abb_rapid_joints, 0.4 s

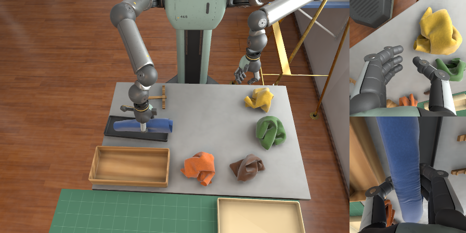R joints 113 12 -135 58 -68 40 -43, 683 -207 879, -1 0 -100, -100 5 1, 18, tips 0 -22 145, 23 14 147, 0 14 147, -23 13 146. L joints 132 47 -121 123 -76 23 37, 446 247 925, 0 1 -100, 55 83 1, 21, tips 0 20 145, 23 -18 147, 0 -18 146, -23 -18 147. Torso joints 607. Base. Camera 1269 -16 1870, -54 -6 -84, -5 100 -4
T_ROB_R: MoveAbsJ [113.2,12.1,-134.8,57.8,-67.8,39.7,-42.8], vmax, fine, tool0;
T_ROB_R: g_MoveTo 18.0;
T_ROB_R: Set_thumb [0.0,-22.1,145.3];
T_ROB_R: Set_index [23.0,14.1,147.0];
T_ROB_R: Set_middle [0.0,13.6,147.0];
T_ROB_R: Set_ring [-23.0,12.9,146.4];
T_ROB_L: MoveAbsJ [132.0,47.5,-121.4,123.1,-76.5,23.0,37.2], vmax, fine, tool0;
T_ROB_L: g_MoveTo 20.6;
T_ROB_L: Set_thumb [0.0,19.8,144.7];
T_ROB_L: Set_index [23.0,-18.0,146.6];
T_ROB_L: Set_middle [0.0,-18.5,146.3];
T_ROB_L: Set_ring [-23.0,-17.6,146.8];
Set_torso [606.7];
Set_base [0.0,0.0,0.0];

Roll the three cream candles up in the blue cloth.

T_ROB_R: MoveAbsJ [110.1,13.3,-135.9,51.5,-68.6,40.0,-49.2], vmax, fine, tool0;
T_ROB_R: g_MoveTo 15.2;
T_ROB_R: Set_thumb [0.0,-20.9,145.4];
T_ROB_R: Set_index [23.0,13.1,145.9];
T_ROB_R: Set_middle [0.0,12.4,146.6];
T_ROB_R: Set_ring [-23.0,12.3,146.1];
T_ROB_L: MoveAbsJ [132.0,47.5,-121.4,123.2,-76.4,22.9,37.2], vmax, fine, tool0;
T_ROB_L: Set_thumb [0.0,19.8,144.6];
T_ROB_L: Set_index [23.0,-18.1,146.6];
T_ROB_L: Set_middle [0.0,-19.0,146.0];
T_ROB_L: Set_ring [-23.0,-17.7,146.8];
